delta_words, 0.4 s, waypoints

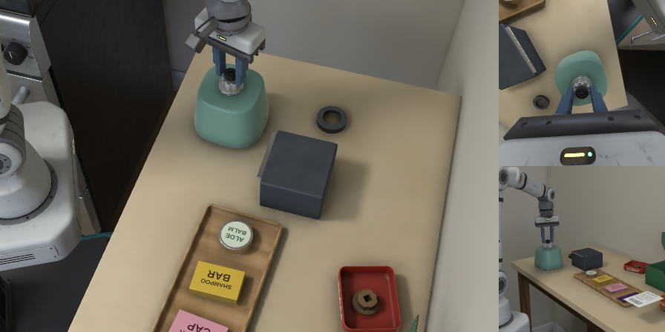R -28 939 859, 0 100 0, -85 0 53, 31. Camera 1077, 0 82 57, 100 0 0

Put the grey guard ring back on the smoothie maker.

R right 3 up 20 ccw 6 open 40
